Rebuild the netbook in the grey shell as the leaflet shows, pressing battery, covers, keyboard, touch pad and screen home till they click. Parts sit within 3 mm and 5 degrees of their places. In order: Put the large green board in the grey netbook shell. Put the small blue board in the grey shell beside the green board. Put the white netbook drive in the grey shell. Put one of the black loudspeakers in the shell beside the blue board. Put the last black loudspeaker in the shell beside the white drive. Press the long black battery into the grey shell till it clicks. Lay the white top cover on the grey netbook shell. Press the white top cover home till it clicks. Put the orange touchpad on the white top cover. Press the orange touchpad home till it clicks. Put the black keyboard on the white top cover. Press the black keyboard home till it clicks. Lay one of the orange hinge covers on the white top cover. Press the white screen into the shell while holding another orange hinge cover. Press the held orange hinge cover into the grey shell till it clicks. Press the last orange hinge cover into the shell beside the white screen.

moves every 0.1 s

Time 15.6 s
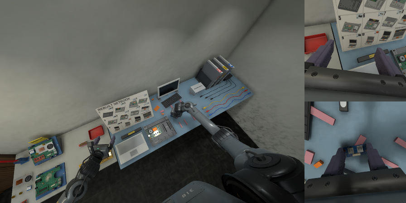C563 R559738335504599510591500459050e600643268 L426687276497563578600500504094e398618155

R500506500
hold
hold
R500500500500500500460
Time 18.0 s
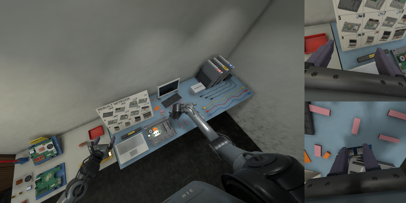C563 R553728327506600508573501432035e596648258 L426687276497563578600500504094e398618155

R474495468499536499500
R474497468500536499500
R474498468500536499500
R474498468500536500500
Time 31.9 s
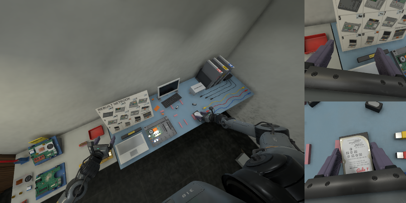C563 R618738337455576547581512558069e635618268 L426687276497563578600500504094e398618155

R500498500
R500494500
R500489501
R499485500
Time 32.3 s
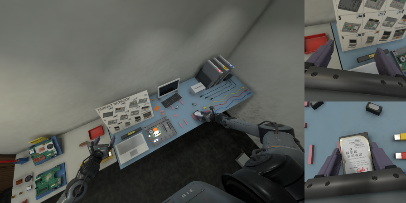C563 R617735337455576547581512558069e637615268 L426687276497563578600500504094e398618155

R492479497
R481474494501501500500
R466479489501502499500
R452488484501502498500
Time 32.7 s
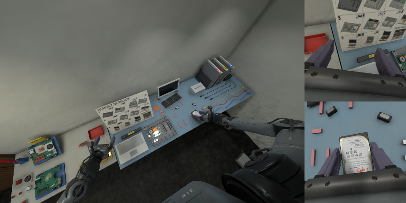C563 R606726333458577548582510556069e643604269 L426687277497563578600500504094e398618155

R446494482500503498500
R446496482500503498500
R447496482501503498500
R447497482501503499500
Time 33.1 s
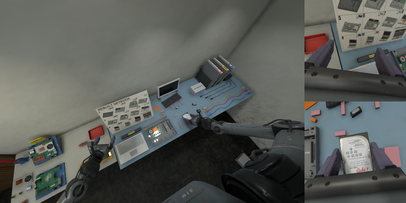C563 R582724325463577551585507552069e643605268 L426687276497563578600500504094e398618155

R446498482501503499500
R446497482501502498500
R446497482500503498500
R447497482500503498500
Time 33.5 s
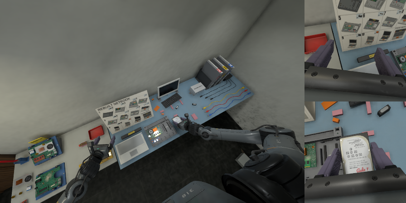C563 R558723317468578553588504548069e638616265 L426687276497563578600500504094e398618155

R448500483501503498500
R451504483501503498500
R462511487500502498500
R477517492
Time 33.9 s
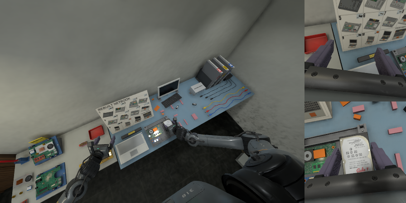C563 R539726311472579555589501545069e626630261 L425687276497563578600500504094e398618155

R490517497
R498515499
R501510500
R500506500
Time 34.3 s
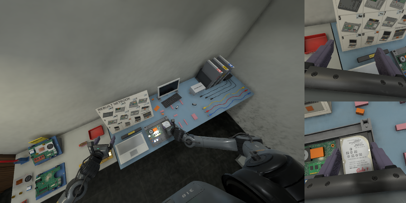C563 R538732310472579555589501545069e622635259 L426687276497563578600500504094e398618155

R500503500
R500502500
hold
hold
hold
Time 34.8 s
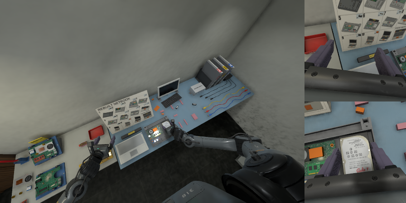C563 R538733310472579555589501545069e621635259 L426687276497563578600500504094e398618155

R501501501
R501503501501499499500
R501506501
R500508500
